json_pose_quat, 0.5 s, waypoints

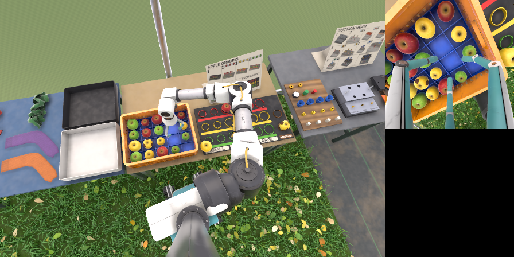R 469 -73 144, 0 0 -100, -97 -26 0, 71, tips 0 -42 199, 36 21 199, -36 21 199. Base. Camera 29 -30 1254, 33 -14 -93, -39 -92 0
{"arm": {"position": [0.469, -0.073, 0.144], "rotation": [0.002, 0.792, -0.610, 0.001], "gripper": 0.071, "thumb": [0.000, -0.042, 0.199], "index": [0.036, 0.021, 0.199], "middle": [-0.036, 0.021, 0.199]}, "base": [0.000, 0.000, 0.000]}

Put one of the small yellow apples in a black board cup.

{"arm": {"position": [0.458, 0.030, 0.139], "rotation": [-0.001, 0.781, -0.624, -0.001], "index": [0.036, 0.022, 0.199], "middle": [-0.036, 0.022, 0.199]}}
